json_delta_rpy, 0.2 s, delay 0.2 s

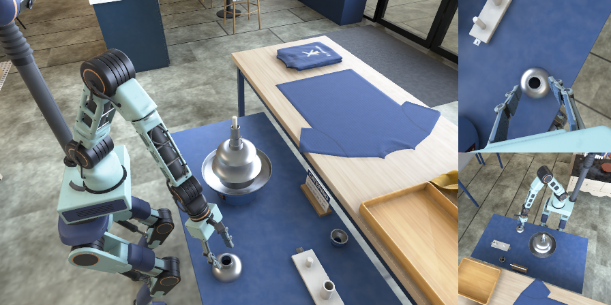R 369 -327 89, 24 -24 -94, -69 -72 1, 70. Base. Camera 305 -819 991, 16 71 -68, 97 -25 -4

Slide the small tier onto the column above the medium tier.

{"arm": {"position": {"x": 2.2, "y": -2.5, "z": -8.8}, "rotation": {"roll": -0.1, "pitch": -0.2, "yaw": 0.0}, "grip": 0.27}}
